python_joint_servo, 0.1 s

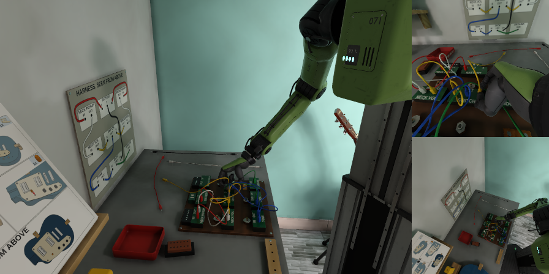R joints -43 36 87 5 86, 244 -355 837, 34 48 -81, 80 -60 -2, 0, tips 17 35 106, 19 54 109, 6 45 63, -10 43 55. Torso joints 884. Base. Camera 614 413 1412, -32 -87 -38, -94 35 -2
arm.servo_j([-0.746, 0.630, 1.518, 0.087, 1.502])
arm.gripper.move(0.000)
arm.move_thumb(0.017, 0.035, 0.106)
arm.move_index(0.019, 0.054, 0.109)
arm.move_middle(0.006, 0.045, 0.063)
arm.move_ring(-0.010, 0.043, 0.055)
torso.move(0.884)
base.move(0.000, 0.000, 0.000)

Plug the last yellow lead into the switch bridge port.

arm.servo_j([-0.743, 0.621, 1.520, 0.074, 1.496])
arm.move_thumb(0.020, 0.056, 0.093)
arm.move_index(0.024, 0.033, 0.093)
arm.move_middle(0.006, 0.045, 0.062)
